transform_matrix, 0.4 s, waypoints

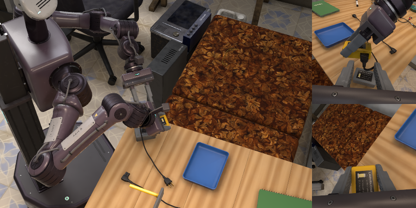R 304 -442 113, 64 10 -76, -18 -94 -28, 45. L 276 -356 144, -18 -84 -52, -98 18 4, 39. Camera -206 -1194 1386, 33 52 -79, 84 -54 0
right matrix: 0.748 -0.182 0.638 0.304 -0.316 -0.943 0.102 -0.442 0.583 -0.278 -0.763 0.113; gripper: 0.045
left matrix: -0.061 -0.982 -0.179 0.276 -0.515 0.184 -0.837 -0.356 0.855 0.041 -0.517 0.144; gripper: 0.039

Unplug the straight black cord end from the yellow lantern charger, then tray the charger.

right matrix: 0.748 -0.182 0.638 0.304 -0.316 -0.943 0.102 -0.441 0.584 -0.277 -0.763 0.113; gripper: 0.035
left matrix: -0.061 -0.982 -0.179 0.275 -0.515 0.185 -0.837 -0.357 0.855 0.041 -0.517 0.143; gripper: 0.030
